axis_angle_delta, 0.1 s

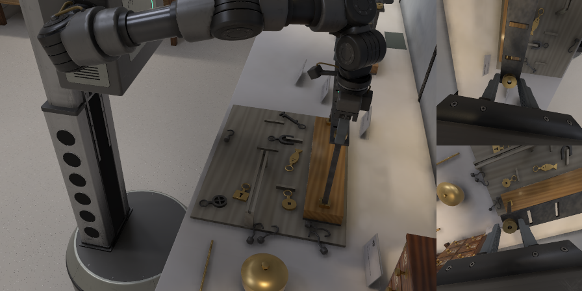R 677 -199 1032, 0 0 -100, 8 100 0, 38. L 681 172 1033, 0 1 -100, -100 9 0, 39. Base. Camera 578 -1038 1647, -17 75 -64, 97 23 1

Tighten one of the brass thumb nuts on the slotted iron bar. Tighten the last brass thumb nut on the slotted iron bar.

right position: -0.1 0.0 0.0; rotation: 0.00 0.00 1.00 30.0
left position: 0.0 0.0 0.0; rotation: 0.00 0.00 1.00 30.0
base: 0.0 0.0 0.0
